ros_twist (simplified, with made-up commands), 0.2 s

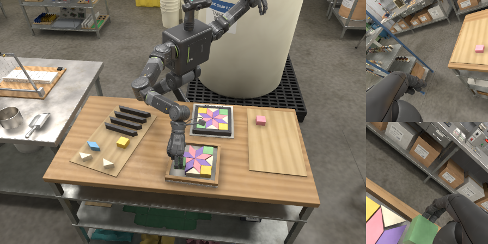R 590 -588 101, 0 0 -100, 64 -77 0, 45, tips 14 18 124, 23 78 126, 6 78 125, -10 43 56, -22 42 51. L 262 286 453, 0 0 -100, -100 0 0, 96, tips 15 12 123, 21 -106 124, 4 -106 125, -13 -107 122, -28 -104 102. Base. Camera 1197 -1113 1100, -54 49 -69, 67 74 -1

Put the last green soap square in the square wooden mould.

right_twist: {linear: {x: 0.000, y: 0.003, z: 0.002}, angular: {x: 0.00, y: 0.00, z: 0.00}}
right_gripper: {position: 0.030}
right_thumb: {thumb_x: 0.000, thumb_y: 0.000, thumb_z: 0.000}
right_index: {index_x: 0.000, index_y: 0.000, index_z: 0.000}
right_middle: {middle_x: 0.000, middle_y: 0.000, middle_z: 0.000}
right_ring: {ring_x: 0.000, ring_y: 0.000, ring_z: 0.000}
right_little: {little_x: 0.000, little_y: 0.000, little_z: 0.000}
left_twist: {linear: {x: 0.000, y: 0.002, z: -0.001}, angular: {x: 0.00, y: 0.00, z: 0.00}}
left_gripper: {position: 0.096}
left_thumb: {thumb_x: 0.000, thumb_y: 0.000, thumb_z: 0.000}
left_index: {index_x: 0.000, index_y: 0.000, index_z: 0.000}
left_middle: {middle_x: 0.000, middle_y: 0.000, middle_z: 0.000}
left_ring: {ring_x: 0.000, ring_y: 0.000, ring_z: 0.000}
left_little: {little_x: 0.000, little_y: 0.000, little_z: 0.000}
cmd_vel: {linear: {x: -0.046, y: -0.044}, angular: {z: 0.00}}
